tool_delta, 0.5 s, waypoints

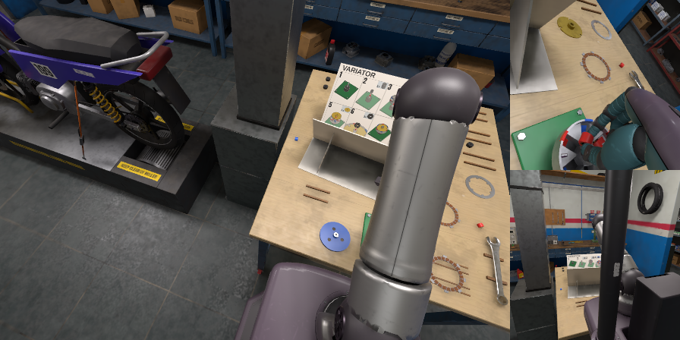R 466 787 288, 0 100 0, 96 0 27, 3, tips 16 34 124, 16 59 125, 6 44 68, -10 41 61, -22 40 55. Base. Camera 908, 0 85 53, 100 0 0

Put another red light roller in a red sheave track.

R499499532500500496504t500497500i499504500m500500500r500499500l500500500 B500500500
